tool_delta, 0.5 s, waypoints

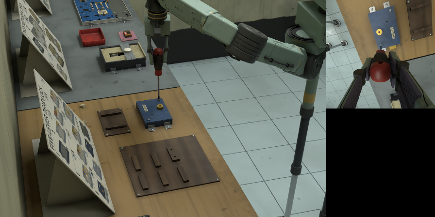R -23 866 1653, 0 100 0, -100 0 1, 31. Base. Camera 1063, 0 55 84, 100 1 0

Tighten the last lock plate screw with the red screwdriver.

R500500502500500509491 B500500500
